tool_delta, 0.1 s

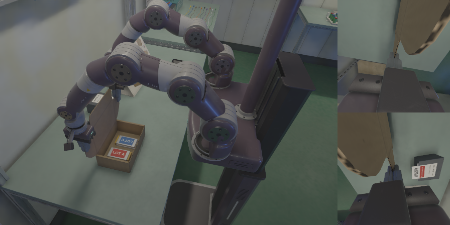R -213 709 857, 0 100 -7, -98 1 22, 6. L -282 707 542, 1 100 7, 98 0 -22, 2. Base. Camera 1679, 4 68 74, 100 -6 0

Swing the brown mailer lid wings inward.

R502493501499500515494 L501507502502499485498 B500500500
